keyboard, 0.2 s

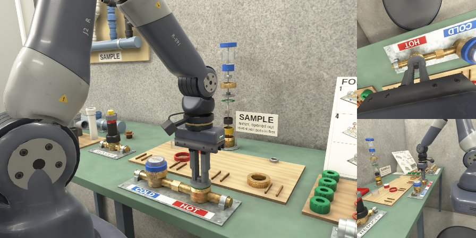R 40 274 566, 0 100 -1, -81 0 59, 15. Base. Camera 340, -1 23 97, 100 4 0

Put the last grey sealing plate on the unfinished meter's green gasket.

> z15
